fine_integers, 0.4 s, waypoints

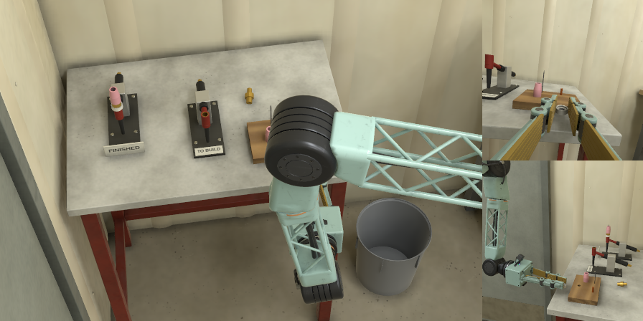R 545 539 43, 99 -8 -7, -8 -100 0, 27. Camera -609 799 1593, 61 -5 -79, -13 -99 -3
54545,53924,4325,22564,-950,20993,2666

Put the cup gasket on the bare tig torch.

54542,53928,6227,21719,-911,21814,2176
